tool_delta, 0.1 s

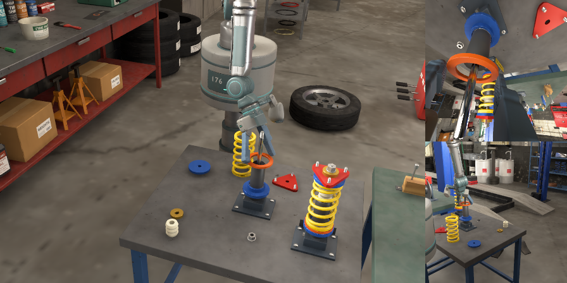R 218 752 1150, 43 77 -47, 84 -15 52, 85. Base. Camera 972, 2 53 85, 100 -3 0

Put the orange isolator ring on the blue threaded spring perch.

R509498510500500500490 B500500500
